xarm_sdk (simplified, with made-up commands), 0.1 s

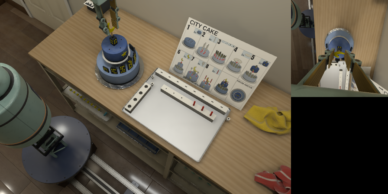R 522 -252 314, 0 0 -100, 99 -11 0, 41. Base. Camera 18 -824 1044, 37 30 -88, 58 -81 -3
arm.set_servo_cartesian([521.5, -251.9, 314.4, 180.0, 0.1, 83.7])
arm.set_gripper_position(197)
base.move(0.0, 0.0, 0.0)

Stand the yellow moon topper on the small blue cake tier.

arm.set_servo_cartesian([521.5, -253.7, 308.7, 179.4, 0.1, 83.3])
arm.set_gripper_position(191)
base.move(0.1, 0.1, 0.0)
